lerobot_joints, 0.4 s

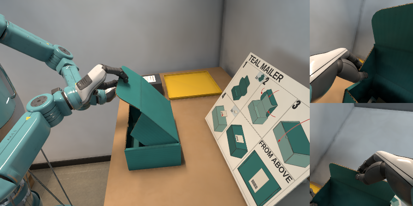R joints 36 29 -67 117 -54 -51 103, 500 -4 257, 76 48 -43, 53 -7 85, 0, tips 16 42 124, 21 54 126, 3 53 125. L joints 47 28 -87 96 -38 -82 161, 559 116 123, 83 -35 -43, -51 -79 -33, 0, tips 16 -37 125, 20 -54 125, 5 -49 123. Torso joints 354. Base. Camera 516 -589 512, 11 85 -52, 98 -19 -9
{"right_j1.pos": 35.7, "right_j2.pos": 29.0, "right_j3.pos": -67.2, "right_j4.pos": 117.3, "right_j5.pos": -54.0, "right_j6.pos": -51.4, "right_j7.pos": 102.6, "right_grip.pos": 0, "right_thumb_x.pos": 15.8, "right_thumb_y.pos": 41.6, "right_thumb_z.pos": 123.6, "right_index_x.pos": 21.2, "right_index_y.pos": 53.6, "right_index_z.pos": 125.6, "right_middle_x.pos": 3.3, "right_middle_y.pos": 52.5, "right_middle_z.pos": 125.0, "left_j1.pos": 47.3, "left_j2.pos": 27.9, "left_j3.pos": -86.7, "left_j4.pos": 95.9, "left_j5.pos": -37.9, "left_j6.pos": -82.0, "left_j7.pos": 160.8, "left_grip.pos": 0, "left_thumb_x.pos": 15.5, "left_thumb_y.pos": -37.2, "left_thumb_z.pos": 124.6, "left_index_x.pos": 20.2, "left_index_y.pos": -53.6, "left_index_z.pos": 124.6, "left_middle_x.pos": 4.8, "left_middle_y.pos": -48.5, "left_middle_z.pos": 123.2, "t1.pos": 354.3, "forward.pos": 0.0, "left.pos": 0.0, "turn_left.pos": 0.0}

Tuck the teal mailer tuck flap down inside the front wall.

{"right_j1.pos": 30.8, "right_j2.pos": 27.3, "right_j3.pos": -70.7, "right_j4.pos": 103.8, "right_j5.pos": -89.2, "right_j6.pos": -50.7, "right_j7.pos": 124.4, "right_grip.pos": 0, "right_thumb_x.pos": 19.4, "right_thumb_y.pos": 69.3, "right_thumb_z.pos": 109.5, "right_index_x.pos": 19.3, "right_index_y.pos": 32.2, "right_index_z.pos": 115.5, "right_middle_x.pos": 4.7, "right_middle_y.pos": 42.1, "right_middle_z.pos": 119.3, "left_j1.pos": 47.5, "left_j2.pos": 27.9, "left_j3.pos": -86.7, "left_j4.pos": 96.0, "left_j5.pos": -37.7, "left_j6.pos": -81.8, "left_j7.pos": 160.5, "left_grip.pos": 0, "left_thumb_x.pos": 10.4, "left_thumb_y.pos": -50.5, "left_thumb_z.pos": 119.5, "left_index_x.pos": 19.9, "left_index_y.pos": -42.7, "left_index_z.pos": 120.2, "left_middle_x.pos": 4.8, "left_middle_y.pos": -48.0, "left_middle_z.pos": 122.9, "t1.pos": 353.8, "forward.pos": 0.0, "left.pos": 0.0, "turn_left.pos": 0.0}
